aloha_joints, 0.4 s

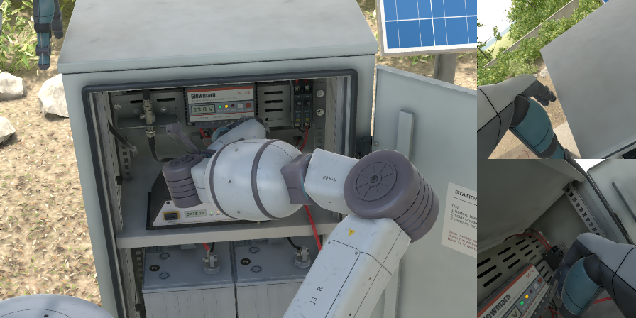R joints -18 141 45 112 -144 90 -2, 836 -296 1419, 96 -6 -27, 1 -97 25, 0, tips 29 54 100, 26 60 154, 8 55 93. L joints 152 17 -81 52 86 -99 35, 798 75 1643, 0 0 -100, -100 0 0, 119, tips 21 14 152, 30 -130 154, 6 -130 154. Torso joints 479. Camera -640 -227 2261, 85 -3 -53, -6 -100 -4
[2.660, 0.292, -1.418, 0.900, 1.499, -1.724, 0.607, 1.00, 0.021, 0.014, 0.152, 0.030, -0.130, 0.154, 0.006, -0.130, 0.154, -0.313, 2.462, 0.787, 1.953, -2.521, 1.571, -0.028, 0.00, 0.029, 0.054, 0.100, 0.026, 0.060, 0.154, 0.008, 0.055, 0.093, 0.479]

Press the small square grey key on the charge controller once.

[2.665, 0.292, -1.417, 0.899, 1.500, -1.726, 0.606, 1.00, 0.021, 0.014, 0.152, 0.030, -0.130, 0.154, 0.006, -0.130, 0.154, -0.362, 2.492, 0.823, 1.861, -2.534, 1.545, -0.056, 0.00, 0.029, 0.055, 0.100, 0.026, 0.060, 0.154, 0.008, 0.055, 0.093, 0.477]
